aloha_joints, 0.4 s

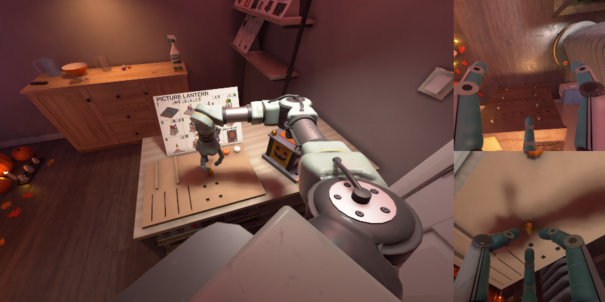R joints 73 52 -84 103 -134 103 22, 480 -289 98, -1 0 -100, -100 6 1, 37, tips 0 -27 147, 23 13 147, -23 14 147. L joints 54 95 -41 116 -125 125 -111, 308 503 277, 0 0 -100, 0 -100 0, 142, tips 0 82 147, 71 -41 147, -71 -41 147. Torso joints 410. Base. Head -40 46. Camera 86 -51 646, 53 -45 -72, -65 -76 0
[0.942, 1.663, -0.718, 2.029, -2.181, 2.175, -1.929, 1.00, 0.000, 0.082, 0.147, 0.071, -0.041, 0.147, -0.071, -0.041, 0.147, 1.279, 0.904, -1.468, 1.790, -2.331, 1.794, 0.390, 0.26, 0.000, -0.027, 0.147, 0.023, 0.013, 0.147, -0.023, 0.014, 0.147, 0.410, 0.000, 0.000, 0.000, -0.701, 0.800]

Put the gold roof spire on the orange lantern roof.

[0.942, 1.663, -0.717, 2.029, -2.182, 2.176, -1.929, 1.00, 0.000, 0.082, 0.147, 0.071, -0.041, 0.147, -0.071, -0.041, 0.147, 1.204, 0.885, -1.471, 1.747, -2.355, 1.717, 0.408, 0.26, 0.000, -0.027, 0.147, 0.023, 0.013, 0.147, -0.023, 0.014, 0.147, 0.410, 0.000, 0.000, 0.000, -0.700, 0.800]
